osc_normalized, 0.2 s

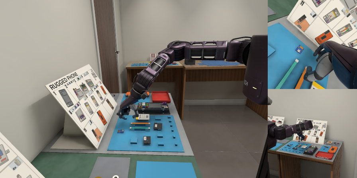R 588 -27 42, -10 1 -100, 99 10 -10, 22, tips 14 15 90, 13 63 91, 6 37 62, -8 34 56, -18 33 50. Base. Camera 432 606 411, 18 -93 -32, -98 -18 -4

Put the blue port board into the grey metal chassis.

[0.112, 0.154, -0.044, -0.017, 0.009, 0.000, 0.45, 0.000, 0.000, 0.000, 0.000, 0.000, 0.000, 0.000, 0.000, 0.000, 0.000, 0.000, 0.000, 0.000, 0.000, 0.000, 0.000, 0.000, 0.000]
